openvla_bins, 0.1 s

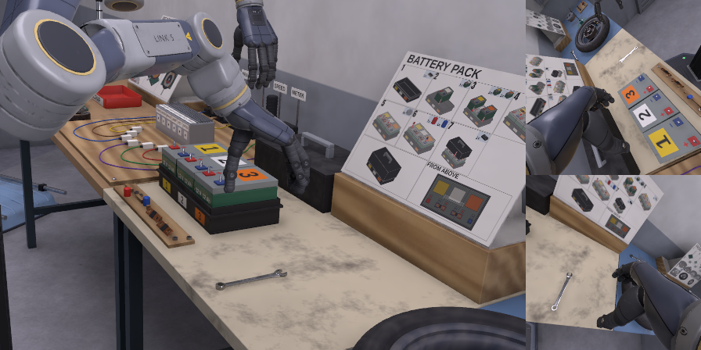R -1 12 944, -6 95 32, 96 -4 28, 85, tips 15 -3 124, 21 97 126, 4 96 125, -12 98 121, -27 97 106. L -40 -223 1361, -17 83 53, -43 -55 72, 85, tips 15 3 124, 21 -97 125, 4 -97 125, -12 -98 122, -27 -94 107. Base. Camera 534, 6 -94 -32

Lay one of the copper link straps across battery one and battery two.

129 129 127 128 128 128 225 128 128 128 128 128 128 128 128 128 128 128 128 128 128 128 129 128 127 128 128 128 226 128 128 128 128 128 128 128 128 128 128 128 128 128 128 128 126 131 129
